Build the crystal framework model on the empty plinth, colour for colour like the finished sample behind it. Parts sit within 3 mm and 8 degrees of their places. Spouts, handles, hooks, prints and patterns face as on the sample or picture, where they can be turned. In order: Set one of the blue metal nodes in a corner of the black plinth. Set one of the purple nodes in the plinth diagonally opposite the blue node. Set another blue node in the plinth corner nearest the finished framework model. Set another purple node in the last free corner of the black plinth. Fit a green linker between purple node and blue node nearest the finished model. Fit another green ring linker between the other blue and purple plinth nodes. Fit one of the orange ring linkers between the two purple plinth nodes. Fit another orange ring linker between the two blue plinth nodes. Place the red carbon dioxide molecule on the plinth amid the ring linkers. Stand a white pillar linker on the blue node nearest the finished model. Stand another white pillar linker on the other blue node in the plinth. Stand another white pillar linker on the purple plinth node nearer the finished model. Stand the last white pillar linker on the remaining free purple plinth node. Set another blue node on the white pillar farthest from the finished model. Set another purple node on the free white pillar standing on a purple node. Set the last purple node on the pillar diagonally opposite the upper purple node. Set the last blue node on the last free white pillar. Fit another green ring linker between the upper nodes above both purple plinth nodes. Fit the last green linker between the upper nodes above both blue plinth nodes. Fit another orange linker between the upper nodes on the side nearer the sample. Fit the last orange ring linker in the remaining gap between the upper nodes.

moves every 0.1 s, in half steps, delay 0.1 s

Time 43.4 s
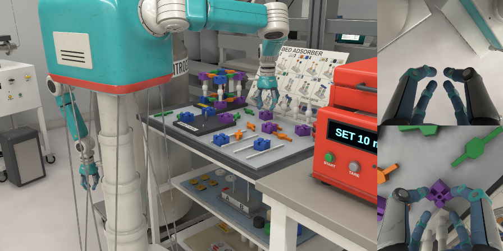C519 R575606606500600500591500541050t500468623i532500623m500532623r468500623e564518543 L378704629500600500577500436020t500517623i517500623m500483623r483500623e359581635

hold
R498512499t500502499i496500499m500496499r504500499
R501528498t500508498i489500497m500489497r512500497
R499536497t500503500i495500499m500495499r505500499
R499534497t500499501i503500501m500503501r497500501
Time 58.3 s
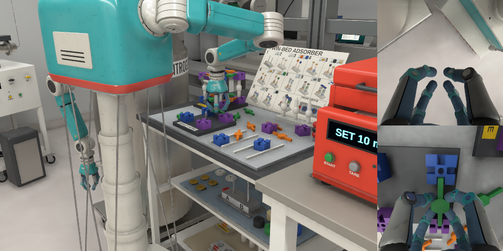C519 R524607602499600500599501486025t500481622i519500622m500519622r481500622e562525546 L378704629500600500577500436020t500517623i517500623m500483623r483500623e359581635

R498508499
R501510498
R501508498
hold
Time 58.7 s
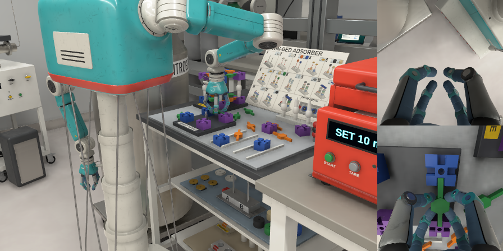C519 R524609602499600500599501486024t500481622i519500622m500519622r481500622e561526546 L378704629500600500577500436020t500517623i517500623m500483623r483500623e359581635

hold
R501502498t500510495i485500493m500485493r515500493
Rt500501500i499500500m500499500r501500500
R501500498t500499500i501500500m500501500r499500500
R501494498t500498500i502500500m500502500r498500500
R501478498t500497500i502500500m500502500r498500500
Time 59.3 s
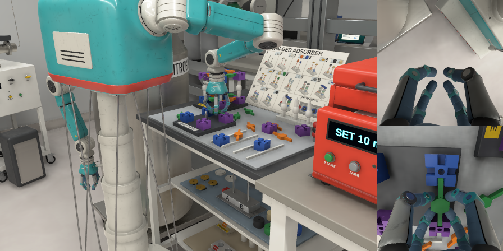C519 R524608602499600500599501486028t500479622i521500622m500521622r479500622e561526546 L378704629500600500577500436020t500517623i517500623m500483623r483500623e359581635

R497460501500504500500
R484454507500510500500
R470460512500518500500t500499500i502500500m500502500r498500500
R450478524500526500500t500498501i503500501m500503501r497500501
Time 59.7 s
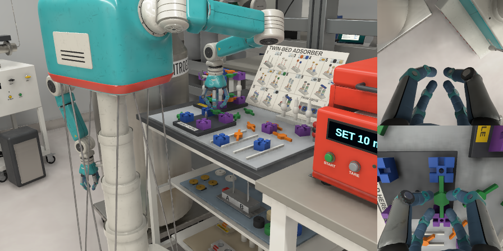C519 R522601603499600500598501481032t500477622i522500622m500523622r478500622e562523547 L378704629500600500577500436020t500517623i517500623m500483623r483500623e359581635

R437494531500532500500r497500501
R432504532500534500500t500498501
R435504531501536498500i501500500
R437504529501536498500t500499500i501500500m500501500r499500500
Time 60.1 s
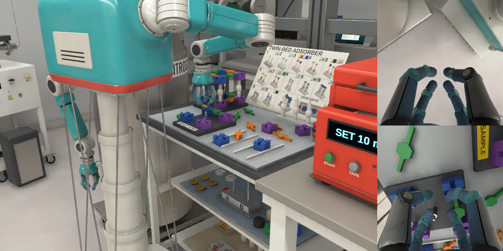C519 R509600609499600500591501459037t500475623i525500623m500525623r475500623e557526556 L378704629500600500577500436020t500517623i517500623m500483623r483500623e359581635

R439504530500536500500
R437506529500536500500
R435508531500536500500
R440516528500532500500
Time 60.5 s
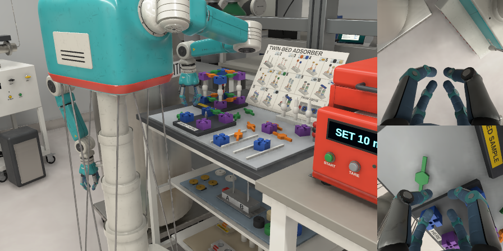C519 R496602616500600500576500436038t500474623i526500623m500526623r474500623e549532566 L378704629500600500577500436020t500517623i517500623m500483623r483500623e359581635

R448524523500528500500
R469534514500520500500
R488536504500512500500
R498522499
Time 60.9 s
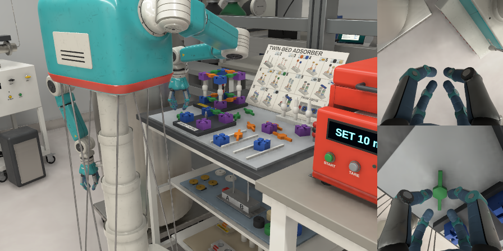C519 R486609620500600500563500422039t500474623i526500623m500526623r474500623e539539573 L378704629500600500577500436020t500517623i517500623m500483623r483500623e359581635

hold
hold
hold
R500508500
R500520500
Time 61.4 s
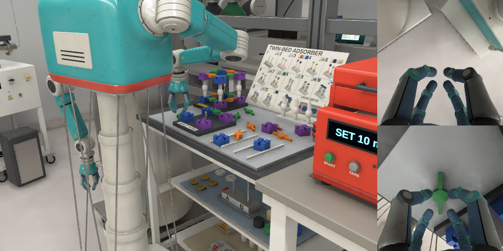C519 R486610620500600500562500422039t500474623i526500623m500526623r474500623e538540573 L378704629500600500577500436020t500517623i517500623m500483623r483500623e359581635

R500522500
R500518500
R500514500
R499512497
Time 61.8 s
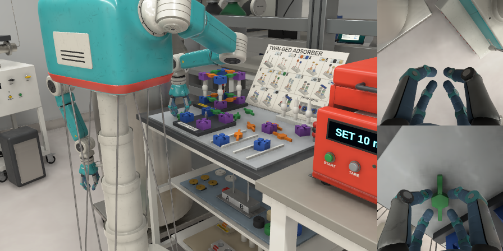C519 R487615621500600500563500422039t500474623i526500623m500526623r474500623e537542573 L378704629500600500577500436020t500517623i517500623m500483623r483500623e359581635

hold
R500500500
R500498500
hold
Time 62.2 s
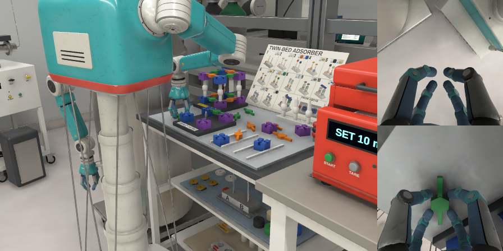C519 R487617620500600500563500422039t500474623i526500623m500526623r474500623e537543572 L378704629500600500577500436020t500517623i517500623m500483623r483500623e359581635

Rt500505500i496500500m500496500r504500500
Ri495500500m500495500r505500500
Rt500505500i495500500
Rt500504498i494500498m500495498r505500498
R500494500t500512494i483500492m500483492r517500492
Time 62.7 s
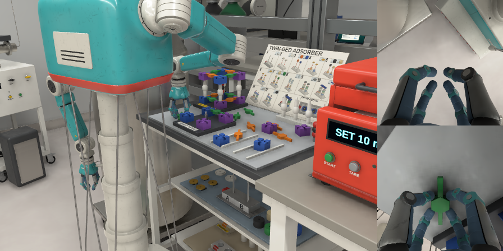C519 R486617620500600500563500422030t500479623i522500623m500522623r478500623e537543572 L378704629500600500577500436020t500517623i517500623m500483623r483500623e359581635

R500480500t500518491i475500486m500475486r525500486
R500462500500496500500t500518490i474500484m500474485r526500485
R500444496500488500500t500519489i473500483m500473484r527500484
R502434490500478500500t500518490i474500484m500474485r526500485
